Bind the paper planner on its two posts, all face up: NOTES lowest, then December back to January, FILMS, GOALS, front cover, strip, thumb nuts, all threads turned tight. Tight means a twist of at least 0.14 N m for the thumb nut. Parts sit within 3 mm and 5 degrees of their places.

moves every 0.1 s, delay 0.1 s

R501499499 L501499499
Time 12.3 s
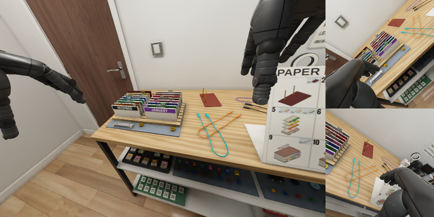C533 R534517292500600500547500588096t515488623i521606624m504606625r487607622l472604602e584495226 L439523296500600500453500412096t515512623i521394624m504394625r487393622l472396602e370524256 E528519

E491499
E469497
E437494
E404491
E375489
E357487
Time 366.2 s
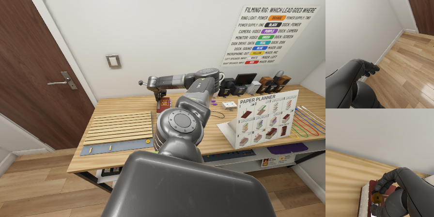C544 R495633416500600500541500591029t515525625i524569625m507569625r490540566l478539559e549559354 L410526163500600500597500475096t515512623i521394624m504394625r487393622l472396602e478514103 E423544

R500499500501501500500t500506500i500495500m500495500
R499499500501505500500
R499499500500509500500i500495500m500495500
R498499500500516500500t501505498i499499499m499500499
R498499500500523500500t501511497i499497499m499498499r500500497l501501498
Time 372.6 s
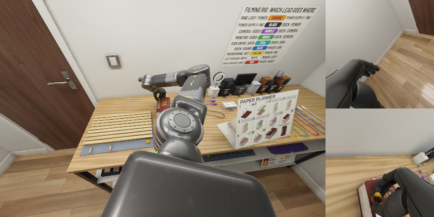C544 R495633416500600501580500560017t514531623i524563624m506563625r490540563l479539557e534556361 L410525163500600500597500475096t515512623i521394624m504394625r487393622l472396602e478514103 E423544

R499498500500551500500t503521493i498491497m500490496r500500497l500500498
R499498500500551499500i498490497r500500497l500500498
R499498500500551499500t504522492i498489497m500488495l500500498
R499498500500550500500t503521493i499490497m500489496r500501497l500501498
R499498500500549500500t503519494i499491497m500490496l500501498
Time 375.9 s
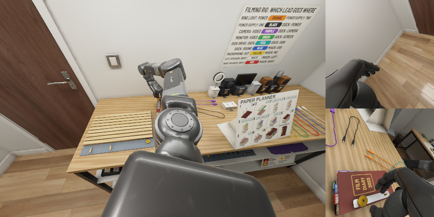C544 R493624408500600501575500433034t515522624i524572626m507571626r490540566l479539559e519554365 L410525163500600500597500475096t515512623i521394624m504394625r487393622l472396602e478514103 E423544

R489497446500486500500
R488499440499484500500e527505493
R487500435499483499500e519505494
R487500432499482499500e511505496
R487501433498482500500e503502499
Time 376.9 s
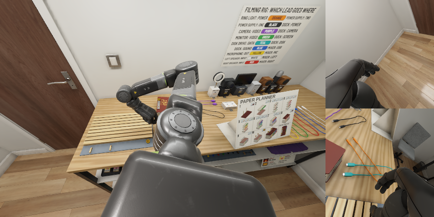C544 R482627350500600502598500481034t515522624i524572626m507571626r490540566l479539559e524555364 L410525163500600500597500475096t515512623i521394624m504394625r487393622l472396602e478514104 E423544

R495525474499493500500
R495525477499494500500
R496523479499495500500
R496519482499496500500
R497513488499497500500
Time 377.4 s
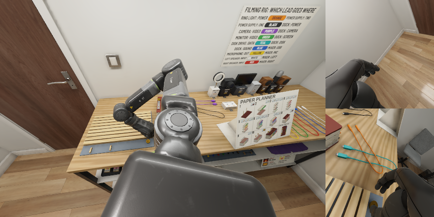C544 R479640338500600501600500493034t515522624i524572626m507571626r490540566l479539559e511555366 L410525163500600500597500475096t515512623i521394624m504394625r487393622l472396602e478514104 E423544

R498506494
hold
hold
hold
hold
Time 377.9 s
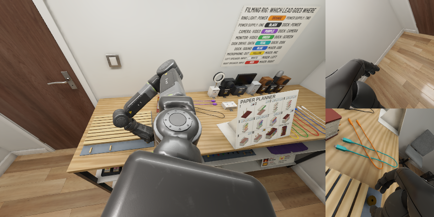C544 R479642335500600501600500495034t515522624i524572626m507571626r490540566l479539559e509556366 L410525163500600500597500475096t515512623i521394624m504394625r487393622l472396602e478514104 E423544

hold
hold
R498500501
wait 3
R499505499
R500511498
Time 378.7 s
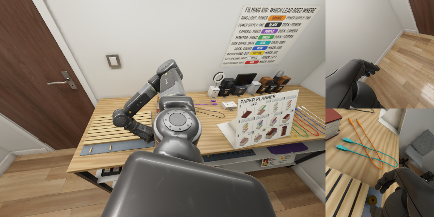C544 R479642336500600500600500495034t515522624i524572626m507571626r490540566l479539559e508556366 L410525163500600500597500475096t515512623i521394624m504394625r487393622l472396602e478514104 E423544

R500513499
R499511500
R499510500
R500508500
R499504500
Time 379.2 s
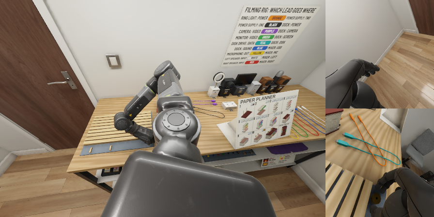C544 R479648335500600500600500495034t515522624i524572626m507571626r490540566l479539559e505557366 L410525163500600500597500475096t515512623i521394624m504394625r487393622l472396602e478514104 E423544

R499501500
hold
Rt499500500
hold
Rt500504500i500494500m500495500
hold
Rt500504500i500494500m500494500
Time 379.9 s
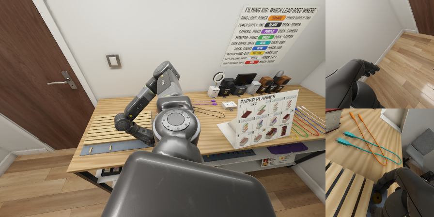C544 R479649335501600500600499495029t515525624i524568626m507570626r490540566l479539559e505558366 L410525163500600500597500475096t515512623i521394624m504394625r487393622l472396602e478514104 E423544

Rt500504500i500495499m500494499
Ri500496500m500494500
Rt499504500
Rt500501500i500501500m499500500
Rt501513496i499495498m499494497r500500499l500500499
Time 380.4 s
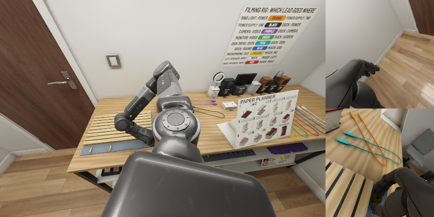C544 R479649335500600500600500495021t515528624i524563626m507564626r490540566l479539559e505558366 L410525163500600500597500475096t515512623i521394624m504394625r487393622l472396602e478514104 E423544

Rt502525491i498488496m499488495r500500497l500500497
Rt503529488i498486495m499486493l501500497
Rt502523492i498488496m500488495r500500497
Rt501517495i498491497m500490496r500500497l501501498
Rt501515495i498492497l501501498
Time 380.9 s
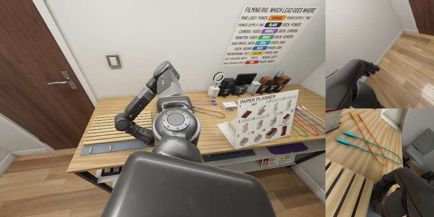C544 R479649335500600500600500495015t516532623i524561625m506563625r490540562l479540556e505558366 L410525163500600500597500475096t515512623i521394624m504394625r487393622l472396602e478514104 E423544

Rt500514496i499493498m500492497r500500497l500500498
R499494500t500512496i499494498m500493497r500500497l500500498
R499484500t500511497m500493498l500500498
R500472503500497500500t500511497i499495499m500494498r500501498l500501498
R501462509500493500500r500501498l500501498
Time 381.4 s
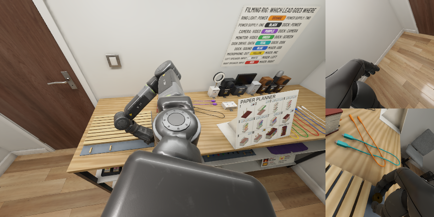C544 R479643336500600500600500496017t515530624i523561625m506563625r490540558l479540553e509556366 L410525163500600500597500475096t515512623i521394624m504394625r487393622l472396602e478514103 E423544

R505462519500486500500
R508470533500477500500t501513496i499494498m499493497r500501499l500501499
R511479543500471500500
R512485546500469499500r499501499
R512487546501468499500r499501499
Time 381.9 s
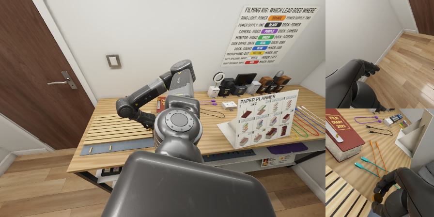C544 R484629352499600499594501534016t515531624i523561625m506563625r490541557l478542551e528555363 L410525163500600500597500475096t515512623i521394624m504394625r487393622l472396602e478514104 E423544

R512488546501467500500
R512489546501468500500
R512491546501467500500
R512494546501467500500
R512497546502468500500
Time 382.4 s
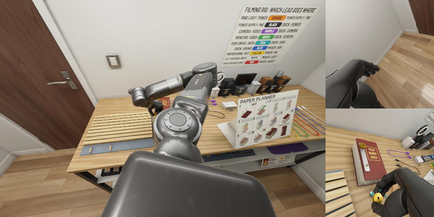C544 R491625375500600499561501579016t515531624i523561625m506563625r490542556l478542551e550553354 L410525163500600500597500475096t515512623i521394624m504394625r487393622l472396602e478514104 E423544

R511500545501469500500e534493477
R510502543501470500500e528495479
R509502537501474500500e523495482
R508501528502480500500
R504500517501488500500
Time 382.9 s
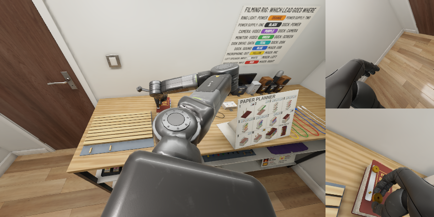C544 R496626394500600500518500598016t515531624i523561625m506563625r490542556l478542551e561550345 L410525163500600500597500475096t515512623i521394624m504394625r487393622l472396602e477514104 E423544

R501499508501494500500
Rt501510497i499495498m500494498r500501500
Rt500508498i500497499m500495498
hold
Rt500509498i499496499
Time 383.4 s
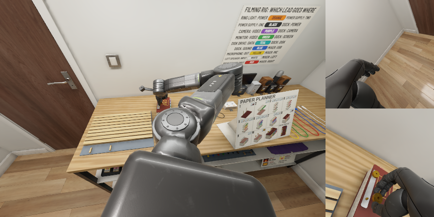C544 R497626396500600500513500599017t515530624i524561625m506563625r490543556l478542551e562549344 L410525163500600500597500475096t515512623i521394624m504394625r487393622l472396602e478514104 E423544

Ri499496499
R496502499
R491506500501500501500
R490509500502500501500
R494510500
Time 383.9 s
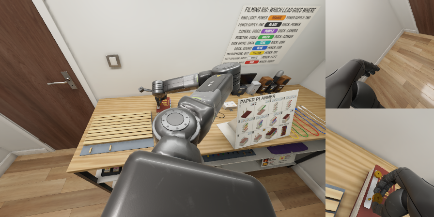C544 R495628396499600502513498599017t515530624i524561625m506563625r490543556l478542551e560550346 L410525163500600500597500475096t515512623i521394624m504394625r487393622l472396602e478514104 E423544

R497509500
R498506500
R498503499500501500500
R498501498500503500500
R498500499500505499500
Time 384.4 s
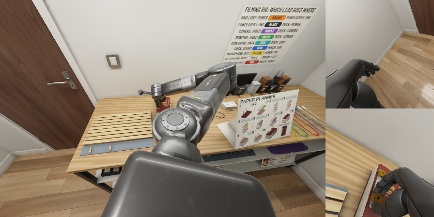C544 R494631396499600502515498599017t515530624i524561625m506563625r490543556l478542551e558550347 L410525163500600500597500475096t515512623i521394624m504394625r487393622l472396602e478514104 E423544

R498500499500507499500
R499500500500508500500e496505503
R499501500500509500500
R499502500500510500500t501508498
R499502499500511500500
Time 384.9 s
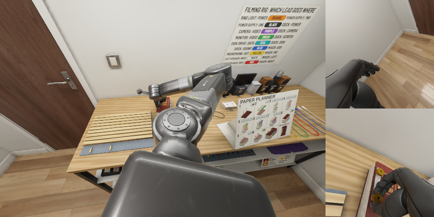C544 R494632397500600502529498596017t515530624i524561625m506563625r490543556l478542551e555552350 L410525163500600500597500475096t515512623i521394624m504394625r487393622l472396602e478514103 E423544

R499501499500509500500
Rt501510497i499495498
Rt502512497m500493498
Rt502513496i499494498m500493497
Rt502514496i499493498m500492497
R499500499500502499500t502515496m500491497
R499500499500510499500i499492498
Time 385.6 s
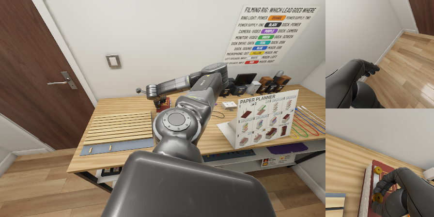C544 R494632396500600502537498593016t515531624i524561625m506563625r490543556l478542551e553552351 L410526163500600500597500475096t515512623i521394624m504394625r487393622l472396602e478514104 E423544

R499500500500521500500e486506509
R499500500499536500500t502513496i498493498
R499500500499549500500t502510497i499495498m500494498
R498500500500556499500t502508498i499496499m500495498
R498500500500557499500t501506498m500496498
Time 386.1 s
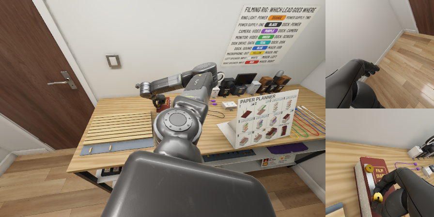C544 R494632397501600502581498559016t515531624i524561625m506563625r490543556l478542551e539554359 L410525163500600500597500475096t515512623i521394624m504394625r487393622l472396602e478514104 E423544

R498500500500558499500i499497499m500495498
R498500500500557500500
R498500500500557500500t501509498i499495498m499494498
R498500500500558500500t502512497i499493498m499492497
R498499500500558500500t502515496i499492498m499491497
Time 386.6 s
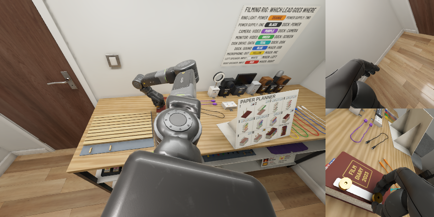C544 R494632397503600500593498463017t515531624i524561625m506564625r490543556l478542551e524555364 L410525163500600500597500475096t515512623i521394624m504394625r487393622l472396602e478514103 E423544

R498499500500557500500i498492497
R498500500500557500500t501514496
R498500500500554500500t501512496
R498499500500546500500t501510497i499493498m500492497
R498499500501535500500t500510497
